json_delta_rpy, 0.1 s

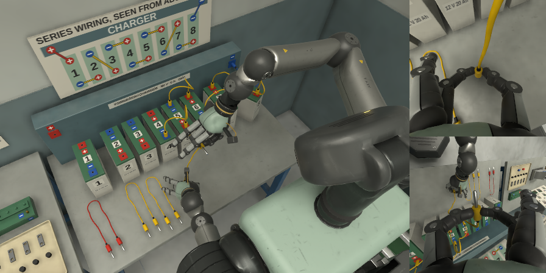R 431 53 1159, 0 49 -87, -1 87 49, 9, tips 0 -16 128, 23 82 144, 0 11 130, -23 82 144. L 507 77 794, 66 -20 -73, -42 -90 -12, 9, tips 0 16 144, 23 -79 145, 0 -11 146, -23 -86 142. Base. Camera 10 307 1918, 48 -31 -82, -51 -86 2

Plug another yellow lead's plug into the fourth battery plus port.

{"right": {"position": {"x": 2.5, "y": -0.7, "z": -2.9}, "rotation": {"roll": 0.7, "pitch": -1.1, "yaw": 0.5}, "grip": 0.00}, "left": {"position": {"x": -0.1, "y": 0.3, "z": 5.6}, "grip": 0.00, "ring": {"ring_x": 0.0, "ring_y": -2.3, "ring_z": -1.5}}}
